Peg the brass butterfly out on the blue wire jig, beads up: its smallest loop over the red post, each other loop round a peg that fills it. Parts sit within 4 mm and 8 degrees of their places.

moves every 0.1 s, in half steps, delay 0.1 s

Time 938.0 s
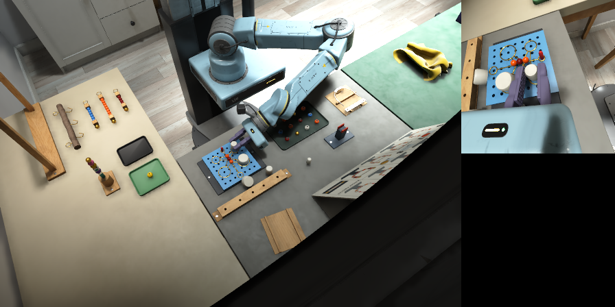C559 R482715389418540459456500590020e576683472

R500510500
R500510500
R500512500
R502510499
hold
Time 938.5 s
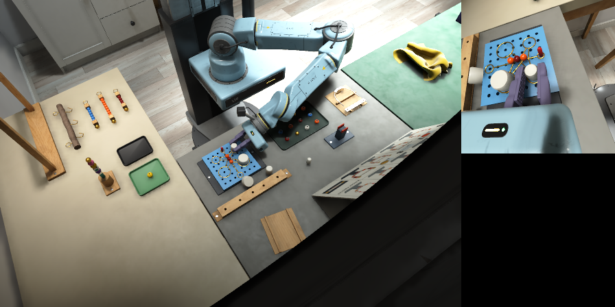C559 R481718389418540459456500590020e576686471

R500502500
hold
hold
R500502500500500500510
hold
hold
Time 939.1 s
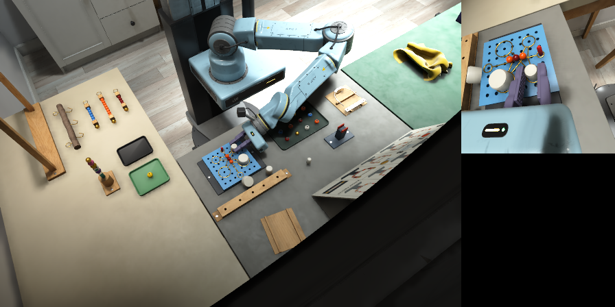C559 R481718389418540459456500590023e576686471

R501500497
R502498499
R500494500
R499482503e496478502
R501460502
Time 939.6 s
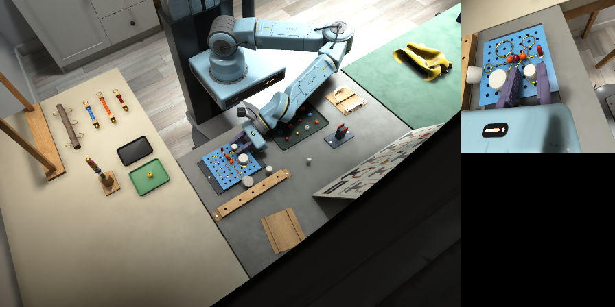C559 R481718389418540459456500590030e576686471

R518450495503502492500
R552466486513504473500
R582484480522508457497
R600498475525508448500
R608506473525510444500
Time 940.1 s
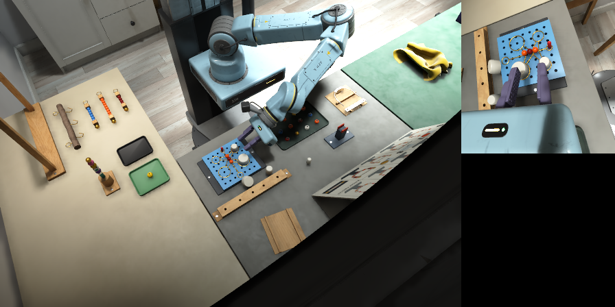C559 R492710386425557466459501591028e573669473

R613508474526510441500e444396462
R615508473525510440500
R617506473522510439500
R612506473521510441497
R609506475521508441500
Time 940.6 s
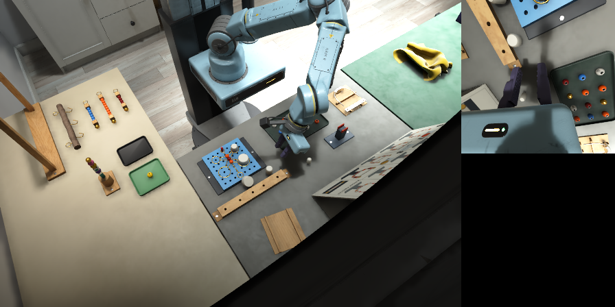C559 R522711379464592487467501594027e558645463

R593508478518508448500
R562514485512506467500
R534518491505502484500
R514514497
hold
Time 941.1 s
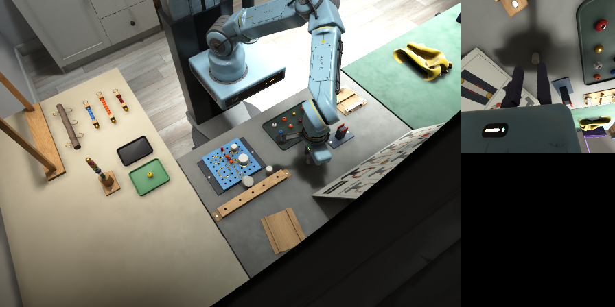C559 R542714374499600500472500596024e548639452

hold
hold
R502514504
R501526506
R501530506
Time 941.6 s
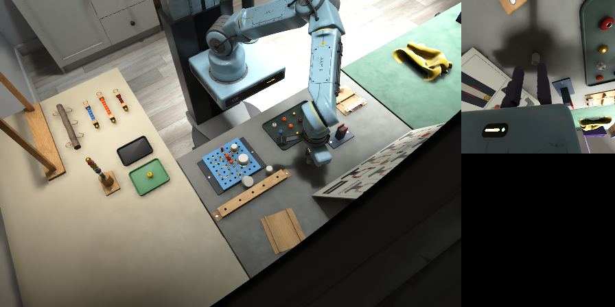C559 R542716374500600500472500596024e549639452

R501526502
R500522500
R499518498
R499510498
hold
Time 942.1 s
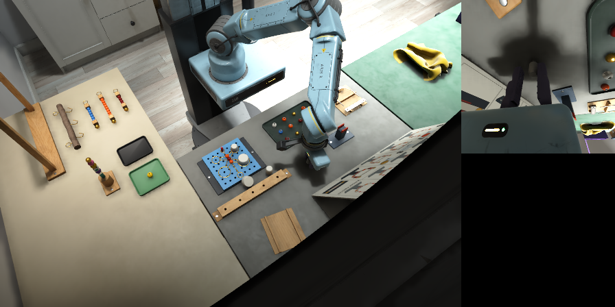C559 R542722375500600500472500596024e550642451

hold
R500500500499500498476
hold
hold
hold
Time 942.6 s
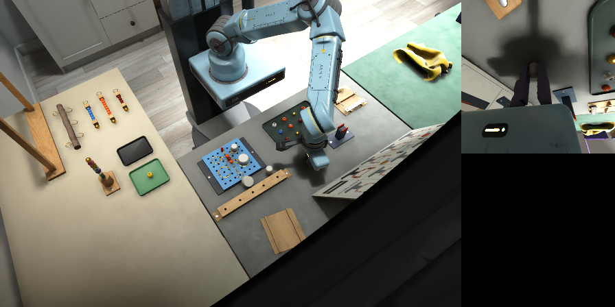C559 R542722375500600500472501596013e550642451

hold
hold
hold
hold
R501476502
R498450501500502500500
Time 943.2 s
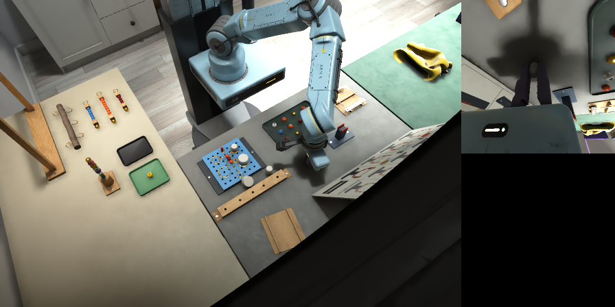C559 R542722375500600500472500596012e550642451

R485434497500506500500
R467438493501512502500
R437462488502522499500
R412486483500532500500
R397498480500538500500
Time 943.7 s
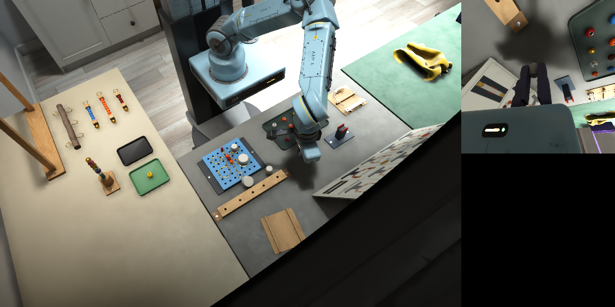C559 R530708372500600500488500599012e543635450

R398498482500538500500
R397500480500538500500
R399500481500538500500
R397500480500538500500e467510459
R401502480498536501500
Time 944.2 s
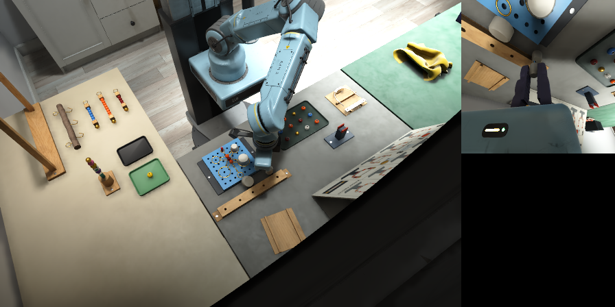C559 R505708368500600500521500598012e536634442

R419514484498530501500
R440524489500524500500
R468534494500512500500
R487536498
R497524499
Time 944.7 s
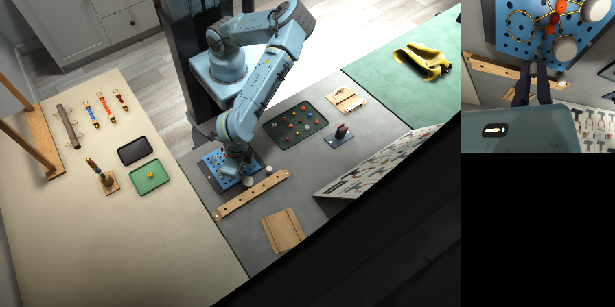C559 R488715365500600499540501591012e529639432

hold
hold
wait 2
R503502501
R506508499
R506510499
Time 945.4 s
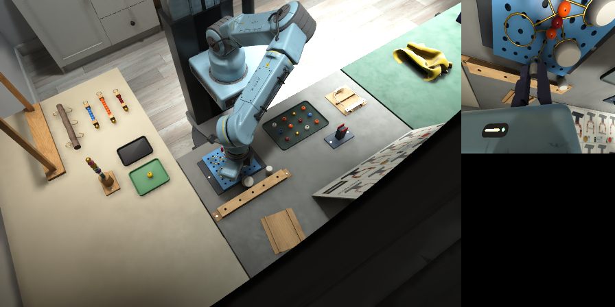C559 R488716365500600499540501592012e529640432

R504510500
R501510502
R500512500
R500512500
R500512500
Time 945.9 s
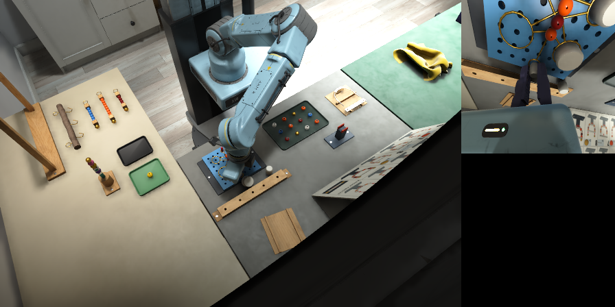C559 R489720365500600499540501592012e530642431

R500508500
R500504500
hold
hold
R500500500500500500510
hold
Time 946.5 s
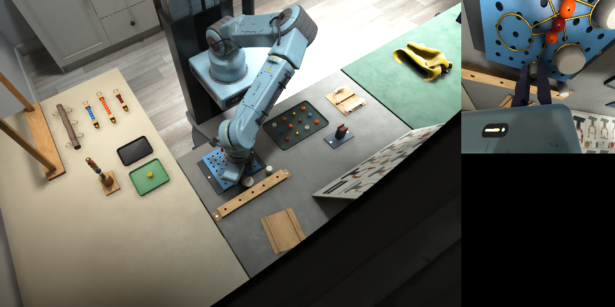C559 R489721365500600499540501592014e530642431

hold
hold
hold
R501496502
R502488504
R502468499
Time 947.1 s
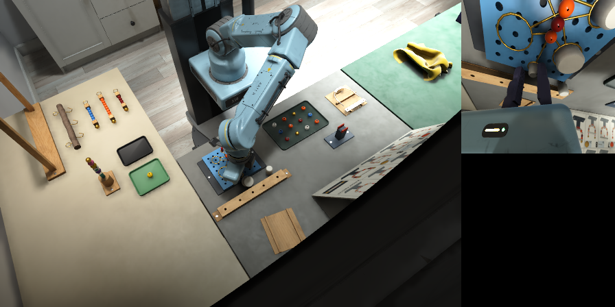C559 R489719365500600499540501592023e530641431

R502456495500496500500
R500466491500474500500
R501482488500452500504
R501494488501440502500
R500496491501434502505
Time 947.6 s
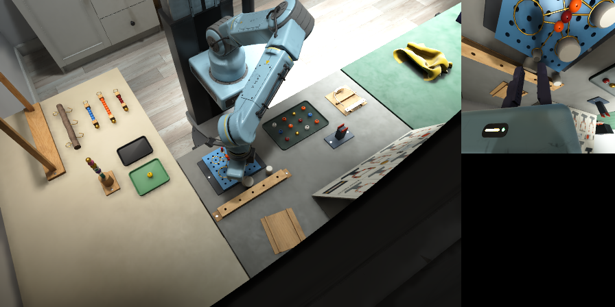C559 R489713363500600499517501598026e528638432

R500498491500432500500
R500498491500434500500e493498495
R503498492500434500500
R502498490500432500505
R499498489500432500500
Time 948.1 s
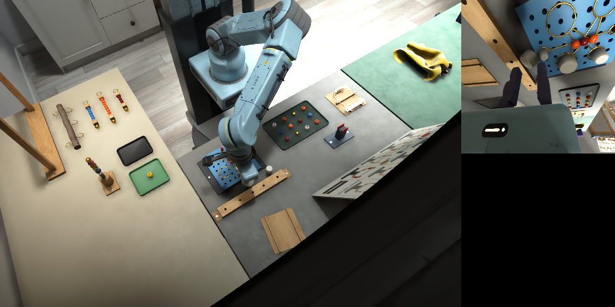C559 R490712360500600499450501586033e525637431

R499500489501434502500
R502500490501434502500
R502500490500432500504
R501500488500434500500
R501500488500434500500
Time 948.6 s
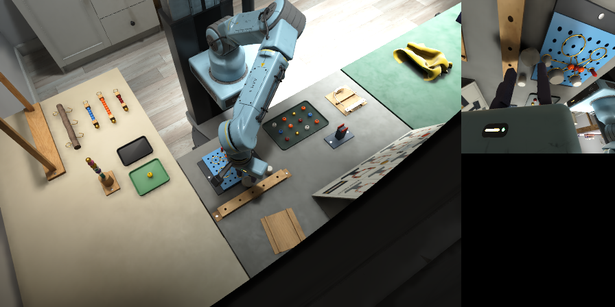C559 R490712358500600500408500540037e521636429

R500500491500434500500
R500500491500434500505
R502500490501432502500
R503502492501434502500
R502502495500438500500
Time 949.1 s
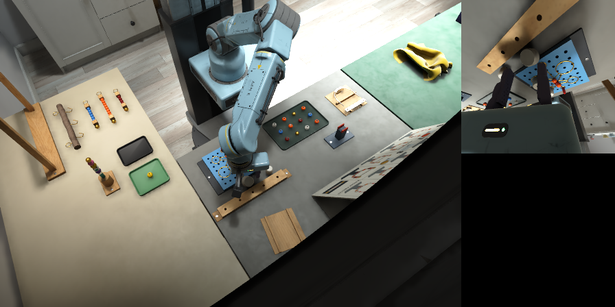C559 R490712355500600500401500484042e518635428

R501502493500444500500e494502497
R499506489500462500500
R501508488500480500503
R500506491500492500503
R501502497
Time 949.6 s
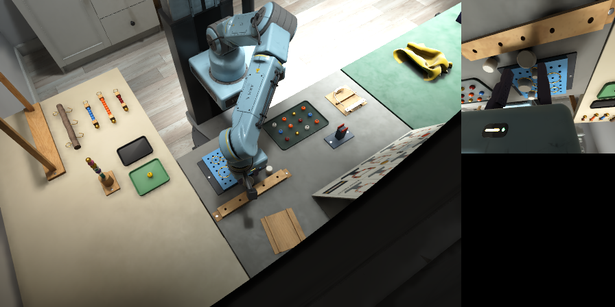C559 R490713353500600500413500450045e516636427

hold
hold
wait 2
R502514504
R505530506
R505534506
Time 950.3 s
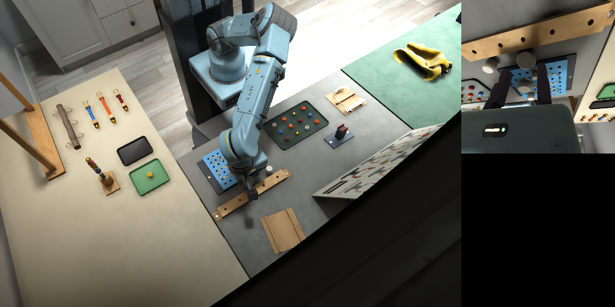C559 R490715353500600500413500450045e517637426

R503528505
R502524504
R503522501
R502512499
R500504500
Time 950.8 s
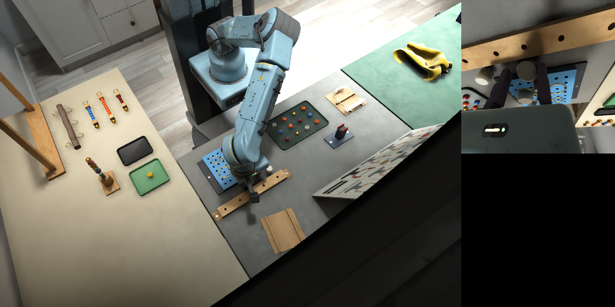C559 R491722354500600500414500450045e518639425

hold
R500500500500500500460
R500500500500500500460
R500500500500500500460
R500500500500500500467
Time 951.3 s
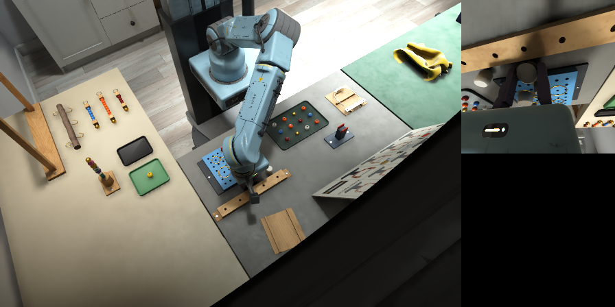C559 R491722354500600500413500450033e518639425

hold
hold
hold
hold
R500478500
R498454501
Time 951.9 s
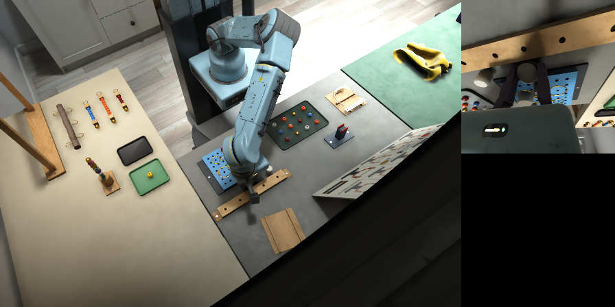C559 R491722354500600500413500450032e518639425

R491438505494504497500
R481440510486506491500
R465456519470512482500
R452480525456518476500
R449492527452520478500
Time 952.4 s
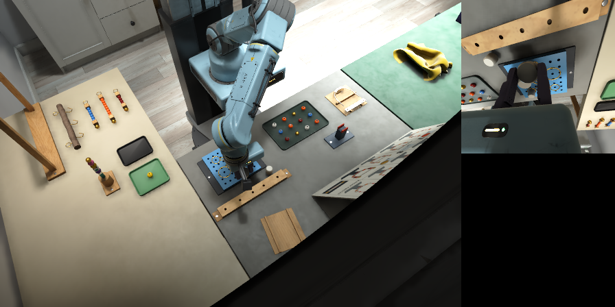C559 R487709356507599487411500454032e514628433

R452496525456518480500
R458502522459516483500
R463512520466514486500
R472522515474510493500e450482504
R482530509485506497500e468498490
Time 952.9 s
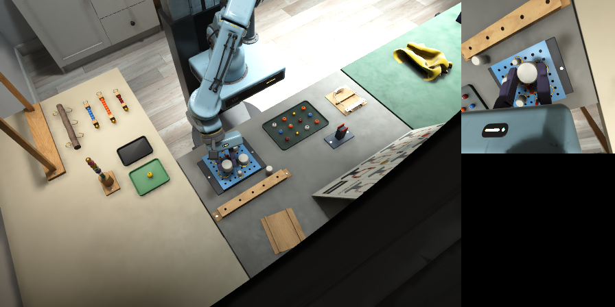C559 R474710363517582446404501471032e497613443

R491530505
R498520501
R500506500
hold
hold
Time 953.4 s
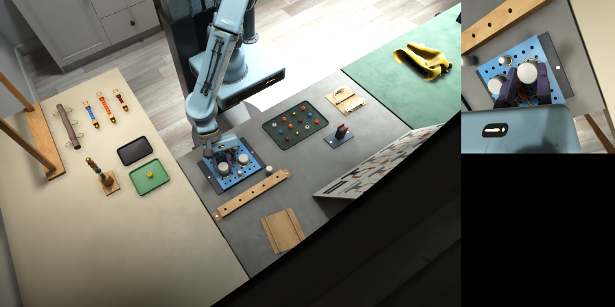C559 R473715364517580442404500473032e495615441

hold
R502502499
R502506499
R502508499
R500510500
R500510500
R500512500
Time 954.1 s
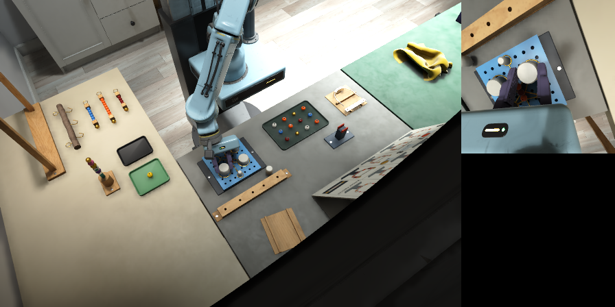C559 R473717364517580442404500473032e496616439

R500512500
R500510500
R500506500
hold
hold
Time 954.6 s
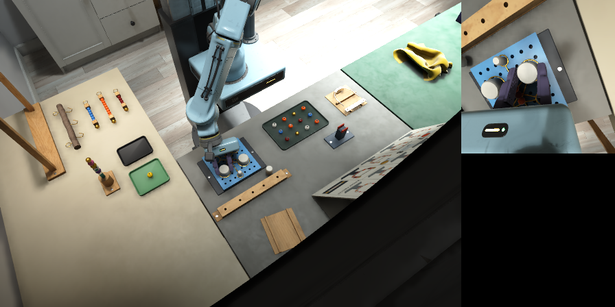C559 R473719364517580442404500473032e496617438

R500502500500500500510
hold
hold
R503500501
R503498501
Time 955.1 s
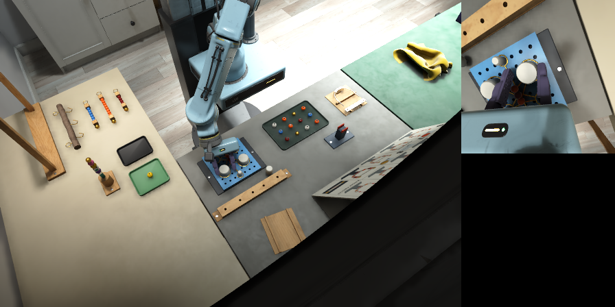C559 R473719364517580442404500473042e496617438

R500496500
R499488498
R502470499
R509456500503496501497
R529464499514484504500e526494520
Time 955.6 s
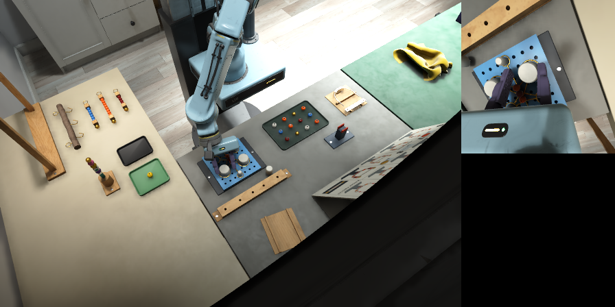C559 R473715364517580442404500472042e495614442

R548482497523474510495e553512502
R569496498531464515500e562522492
R580500498535458520497
R587504497538454525500
R588504496535452529500
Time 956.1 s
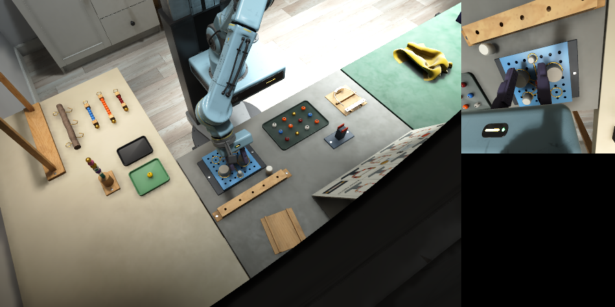C559 R487711363521592466415500448034e507618441

R581504496532454531500
R571506497527458531500
R553510497519468524500
R535516497509482513497
R518514500
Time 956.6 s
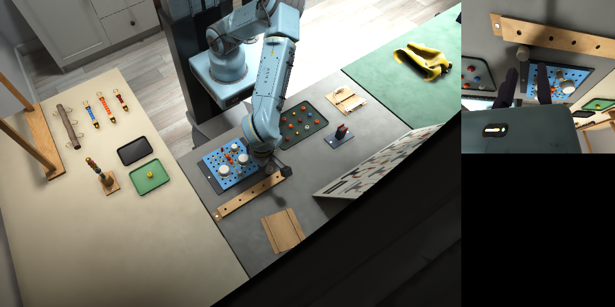C559 R507712362502600498442500419034e522629437

R506506499501498502500
hold
hold
hold
hold
R501514506
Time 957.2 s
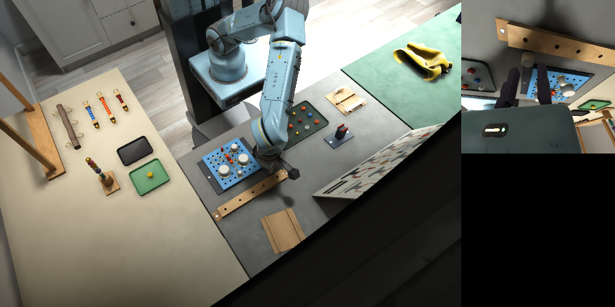C559 R509714362500600500444500417031e524631436

R504526512
R505528509
R503524505
R502522504
R501518502
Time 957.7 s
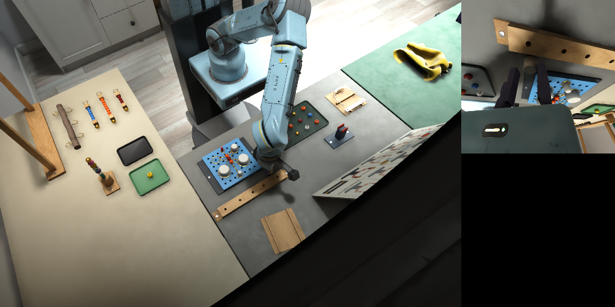C559 R510720364500600500444500417031e526632436

R500512500
hold
R500500500
R500498500500500500469
hold
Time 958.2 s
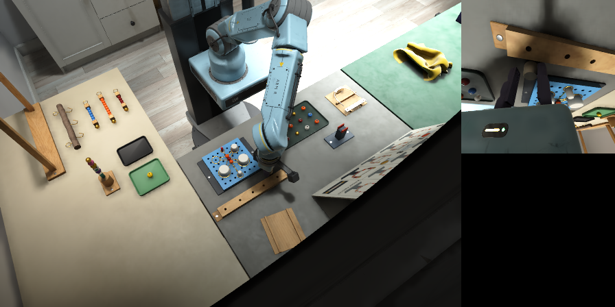C559 R510722364500600500444500417031e526633435

R500500500
hold
hold
hold
hold
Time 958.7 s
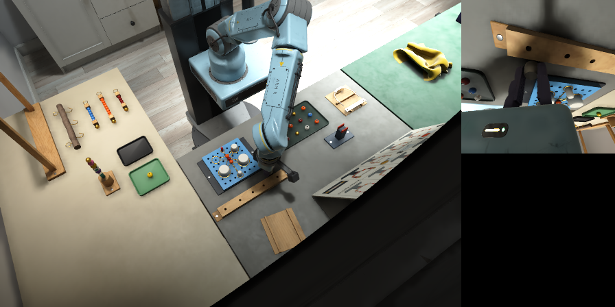C559 R510722364500600500444500417020e526633435

hold
R500478500
R496454502
R485438506
R468438508
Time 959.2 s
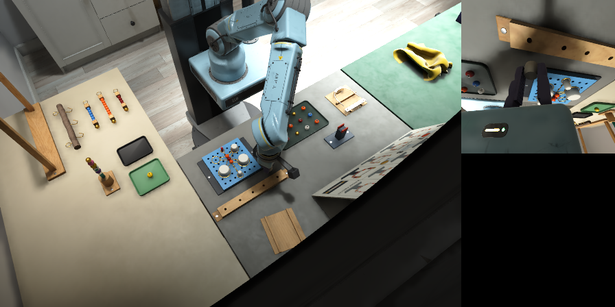C559 R509714364500600500444500417020e524629438

R440458516
R415482522502502499500
R402498524
R399500526
R401500527
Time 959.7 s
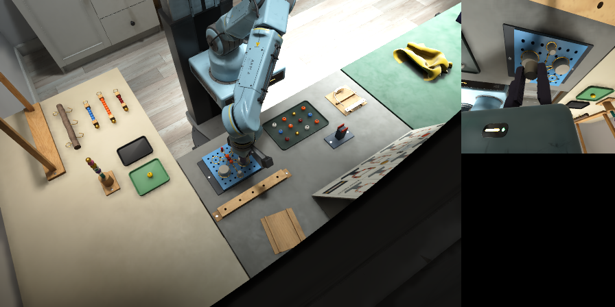C559 R490708369500600500444500417020e516623439

R403502526
R421514521
R440528516
R468534508
R488532502
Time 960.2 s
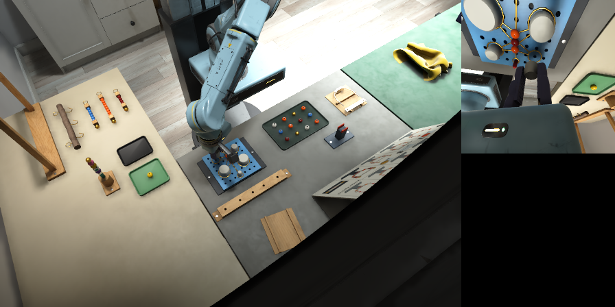C559 R469712375500600500444500417020e506621437

R497520499
R500506500
hold
hold
R500500500
R501504502
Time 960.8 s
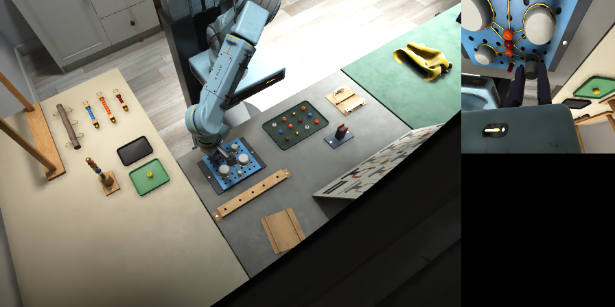C559 R468716375500600500444500417020e506623435

R501508502
R501510502502498499500
R500510500
R500510500500500500500
R500512500
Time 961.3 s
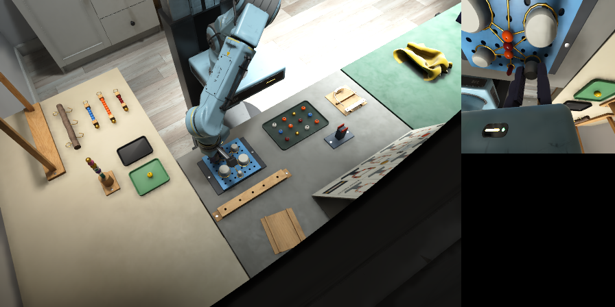C559 R468718376500600501444501417020e506623434

R501512502
R501512502e506508495
hold
hold
hold
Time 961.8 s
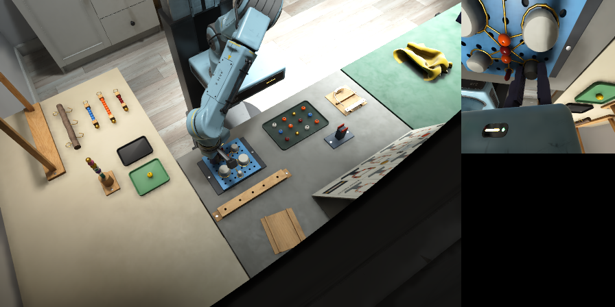C559 R468720376500600501444501417020e507625432

R502500499500500500510
hold
hold
R501500502
R500498500
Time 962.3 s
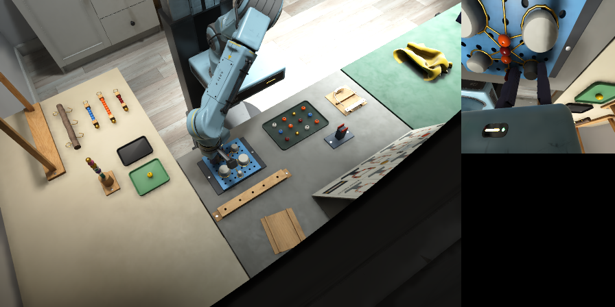C559 R468720376500600500444500417031e507625432

R499496498
R499486498
R499470498
R500452500
R498434501
